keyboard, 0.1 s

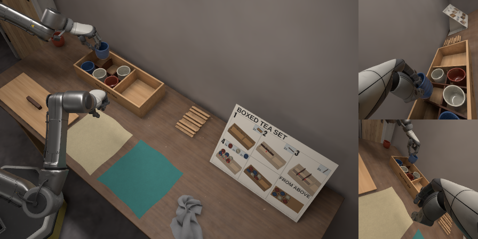R -346 1078 779, 0 100 0, 23 0 97, 21, tips 16 32 134, 25 69 135, 7 69 135, -11 43 71. L -429 1118 1187, 20 98 2, -97 21 -12, 1, tips 17 -41 134, 25 -59 135, 7 -57 135, -11 -47 60. Base. Camera 1300, -2 83 56, 100 2 0

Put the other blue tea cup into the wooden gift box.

L> d7 f6 s1 x1
